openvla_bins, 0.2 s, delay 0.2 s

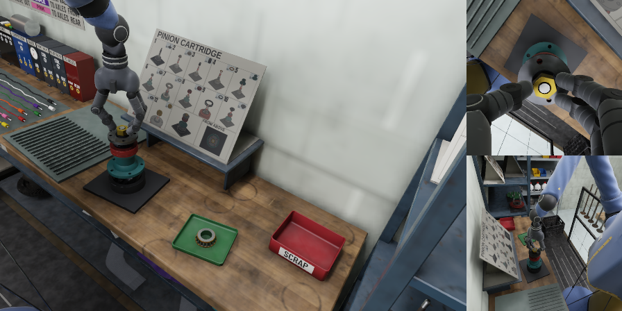R -315 -86 934, -12 80 59, 99 7 10, 29, tips 0 -26 176, 15 24 177, -15 26 178. Base. Camera 744, 11 -80 -59

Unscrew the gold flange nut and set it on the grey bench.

129 128 128 120 184 169 66 128 128 128 128 128 128 128 128 128 128 128 128
